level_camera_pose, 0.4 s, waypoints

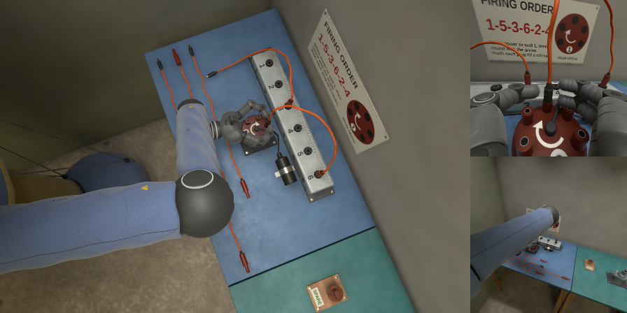R 120 1001 302, 97 16 20, 21 -2 -98, 30, tips 0 -27 158, 15 26 160, -15 27 159. Base. Camera 1121, 0 98 18, 100 0 0
R530750325597516520521498402030t500500500i500500500m500500500 B500500500

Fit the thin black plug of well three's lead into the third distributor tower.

R507741322592529526529495404029i500499500m500498501
